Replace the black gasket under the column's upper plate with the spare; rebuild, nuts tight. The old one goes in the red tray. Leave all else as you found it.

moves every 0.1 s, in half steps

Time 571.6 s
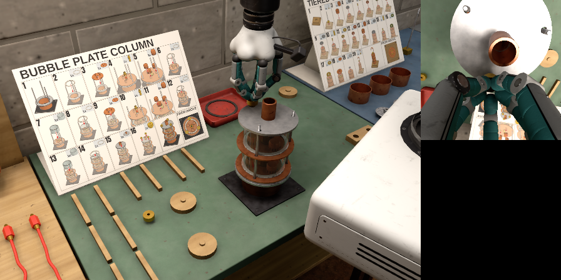C536 R523610446500600499400500500011t500487647i512496647m508511646r492511647l487496646e562472391

R503500499500394500500
R503498499500396500500
R503498499500396500500
R503498499500396500500
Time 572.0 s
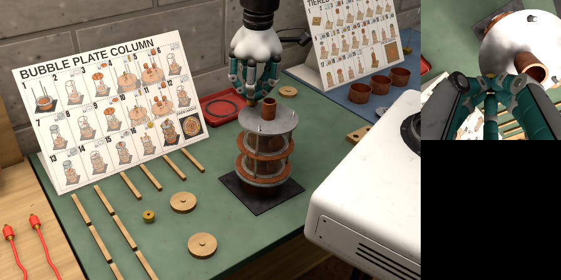C536 R523610446500600499424500436011t500487647i512496647m508511646r492511647l487496646e562472391

R503498499499396502500
R503498499501396503500
R502498501501396503500
R503500499500396500500
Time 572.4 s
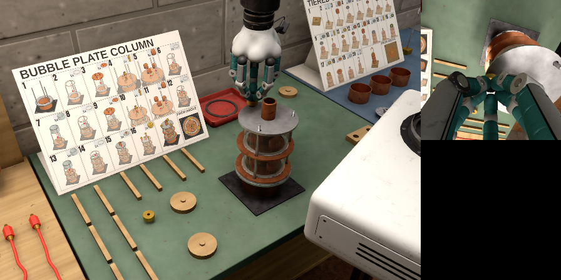C536 R523610446500600500502500400011t500487647i512496647m508511646r492511647l487496646e562472391

R503506499500422500500
R501512498500466500500
R503512499500520500500
R503510499500570500500m500499500
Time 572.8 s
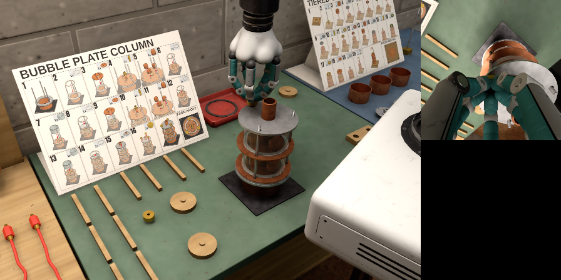C536 R523611446500600500529500404011t500487647i512496646m508511646r492511646l487496646e561472391

R503510499500598500500r500499500
R503510499500606500500
R503510499500608500500i501501501l501500501
R503510499498608499500
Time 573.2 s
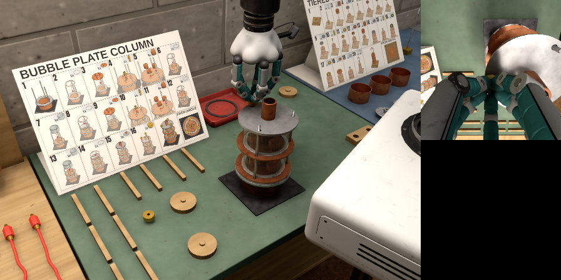C536 R523611446500600500456500410010t500487647i512495646m508510646r493511646l487496646e561472391

R503510499498608499500r500499501
R503510499498608499500
R502510496501606498500m499500500
R502512496499606497500
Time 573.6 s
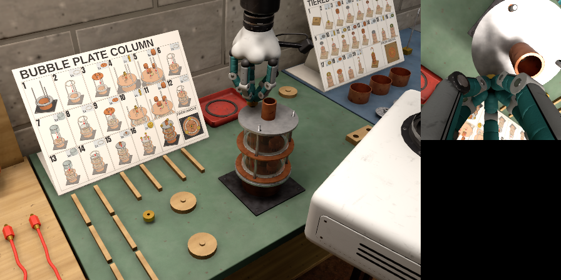C536 R522610447500600500405500468010t500487647i512495647m508510647r493510647l488496647e561472391

R502512496498608499500r499500500
R504512497498608499500
R502512496500608500500i500502500r499501500l499500500
R502512496500608500500
